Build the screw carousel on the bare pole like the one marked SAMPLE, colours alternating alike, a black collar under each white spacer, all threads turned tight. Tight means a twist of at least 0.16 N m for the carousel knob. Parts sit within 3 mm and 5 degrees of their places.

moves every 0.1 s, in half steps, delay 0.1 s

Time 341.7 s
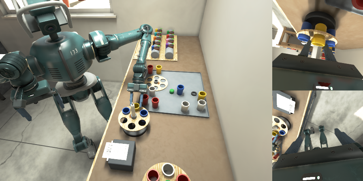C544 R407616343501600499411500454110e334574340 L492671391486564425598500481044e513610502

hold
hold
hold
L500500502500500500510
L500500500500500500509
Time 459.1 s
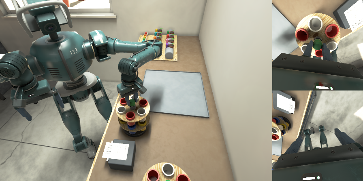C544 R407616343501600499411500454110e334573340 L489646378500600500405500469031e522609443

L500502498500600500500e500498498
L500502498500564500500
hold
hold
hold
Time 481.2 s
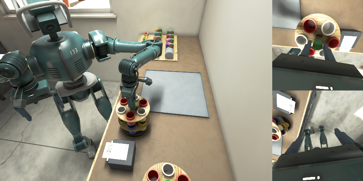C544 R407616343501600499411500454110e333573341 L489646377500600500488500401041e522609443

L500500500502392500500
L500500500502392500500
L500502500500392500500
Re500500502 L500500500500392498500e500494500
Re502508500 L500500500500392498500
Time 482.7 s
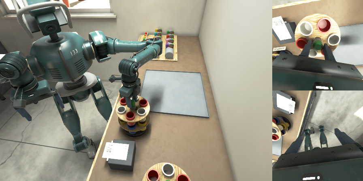C544 R407616343501600499411500454110e334574341 L489646377500600500547500588041e522607443

L500500500500500500479
hold
hold
hold
L498500500500504500500
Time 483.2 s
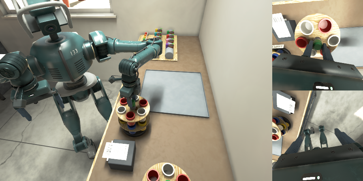C544 R407616343501600499411500454110e334574341 L489646377500600500546500589031e522607443

L498500500500536500500e500496500
L498500500500578500500
L500500500500602500500
L500500500500610500500
L500500500500610500500e500500500
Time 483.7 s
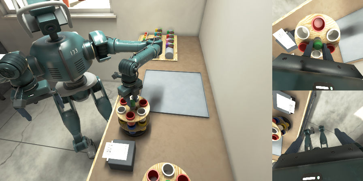C544 R407616343501600499411500454110e334573341 L489646377500600500587500550031e522607443

L498500500500610500500
L498500500500610502500
L500500500500610502500
L500500500500612500500e498500498
L500500500500608500500
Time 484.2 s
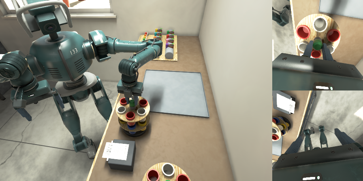C544 R407616343501600499411500454110e333573340 L489646377500600500588500453031e522608443

L500500500500610502500
L500500500502610502500
L500500500502610500500e501500496
L500500498500608500500
L500500498500610500500
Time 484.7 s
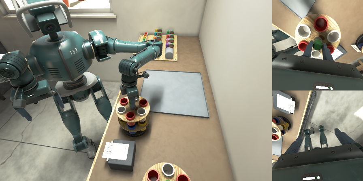C544 R407616343501600499411500454110e333573340 L489647377500600500509500400031e522608443

L500500498500610500500
L500500498500610500500e500500498
L500500498500610500500
L500500498500608502500
L500500498500608500500
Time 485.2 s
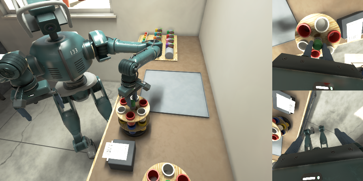C544 R407616343501600499411500454110e333573340 L489647377500600500421500439031e522609443

L500500498500610500500e500498498
L500500498500606500500
L500500498500574500500
L500500498500532500500
hold
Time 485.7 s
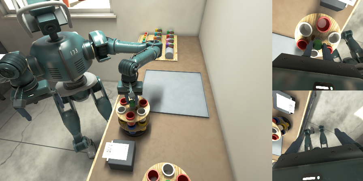C544 R407616343501600499411500454110e334573341 L489647377500600500401500517031e522610443

hold
L500500498500500500510
L500500498500498500509
hold
hold
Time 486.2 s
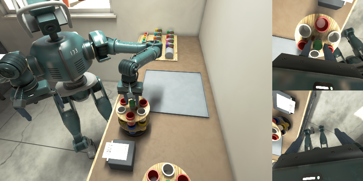C544 R407616343501600499411500454110e334573341 L489647377500600500402500517040e522610442

L498500500500484500500
L498500500500444500500
L500500500500408500500
L502500502500392500500e502492502
L500500502500392500500
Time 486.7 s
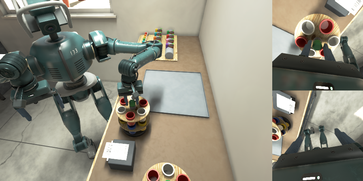C544 R407616343501600499411500454110e334573341 L489647377500600500404500471040e522609443

L500500500500392500500
L500502500500392500500
L500500500500392498500
L500500500500390498500e500494498
L500500500500392500500
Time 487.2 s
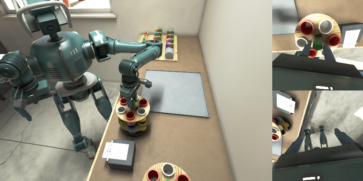C544 R407616343501600499411500454110e334573340 L489647377500600500472500404040e522609443

L500500500500392500500
L500500500500392500500
Re500500502 L500500500500392500500e500492500
L500500500500392500500
L500498500500408500500
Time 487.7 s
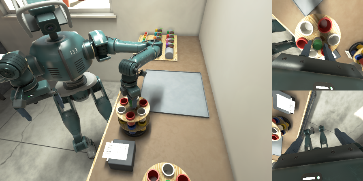C544 R407616343501600499411500454110e333573341 L489647377500600500565500424040e522608443

L500500500500446500500
hold
hold
L500500500500502500479
hold
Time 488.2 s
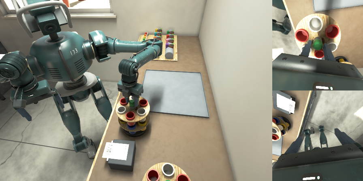C544 R407616343501600499411500454110e333573341 L489647377500600500586500449039e522608443

hold
hold
L500500500500512500500
L500500500500544500500
L500500500500574500500
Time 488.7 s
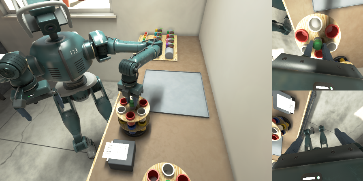C544 R407616343501600499411500454110e333573341 L489647377500600500582500443031e522608443

L500500500500584500500
L500500500500586500500e498494500
L500500500500588500500
L500500500500586500500
L500500500500580500500
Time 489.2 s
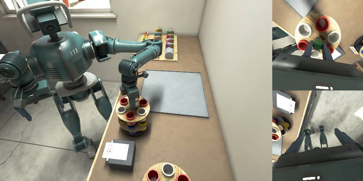C544 R407616343501600499411500454110e333573341 L489647377500600500519500402031e522608443

L500500498500572500500
L500500498500560500500
L500500498500550500500
L500500498500538500500
L500500498500528500500
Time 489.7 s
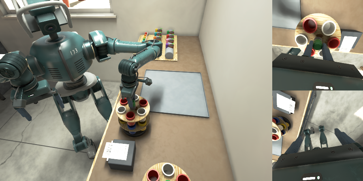C544 R407616343501600499411500454110e333573341 L489647377500600500467500406031e522609443

hold
hold
L500500498500502500512
hold
hold
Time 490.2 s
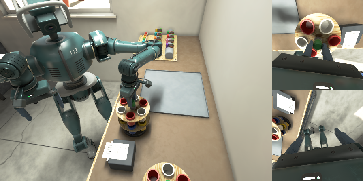C544 R407616343501600499411500454110e333573341 L489647377500600500456500410035e522609443

hold
L500498500
L500482500
L500458500500500500527e497476493
L500432500e497452495
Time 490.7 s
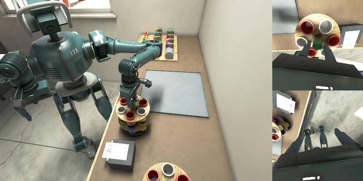C544 R407616343501600499411500454110e333573341 L489644377500600500455500411047e521607442

L500414500e494430499
L500404500e489416502
L500404500e485416504
L500416500e483428503
L500436500e485446504
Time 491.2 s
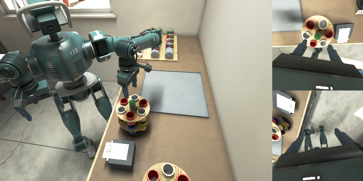C544 R407616343501600499411500454110e333573341 L489621377500600500455500411070e518587442

L502464500e489468502
L500486500
hold
hold
hold
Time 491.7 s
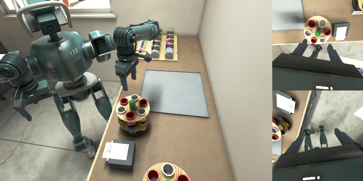C544 R407616343501600499411500454110e333573341 L489614377500600500455500411070e517583443

hold
hold
hold
hold
hold
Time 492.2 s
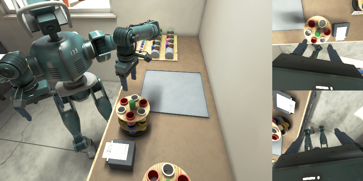C544 R407616343501600499411500454110e333573341 L489614377500600500455500411070e517583443

hold
hold
hold
hold
hold
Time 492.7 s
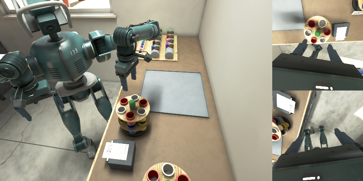C544 R407616343501600499411500454110e333573341 L489614377500600500455500411070e517583443

done
